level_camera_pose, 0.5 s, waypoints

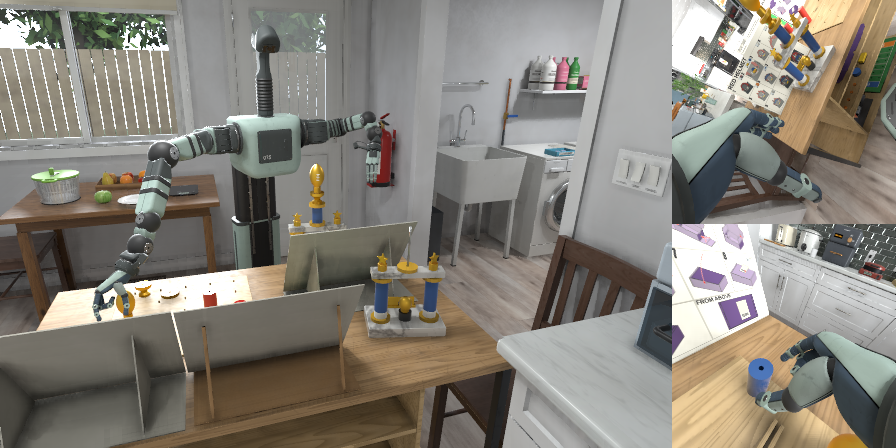R -596 630 1009, 25 84 -49, -88 -1 -47, 34, tips 13 7 105, 13 71 106, 5 36 63, -8 34 56. L 150 459 1836, 1 100 0, 11 0 99, 81, tips 13 10 103, 18 -89 104, 3 -90 105, -11 -90 102. Base. Camera 1507, 0 34 94, 100 -1 0
R351657502525584451412499453034t500500500i500500500m500500500r500500500 L537615709501600500511500599081t500500500i500500500m500500500r500500500 B500500500

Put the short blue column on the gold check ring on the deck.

R351661496525584452412499453033i499501500m500500499
